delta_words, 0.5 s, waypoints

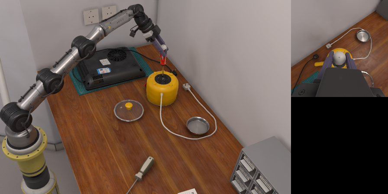R 121 890 1264, 59 80 -9, -27 9 -96, 33. Camera 1934, 2 69 73, 100 -3 0

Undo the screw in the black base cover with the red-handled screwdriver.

R right 1 up 1 tipaway 0 close 33
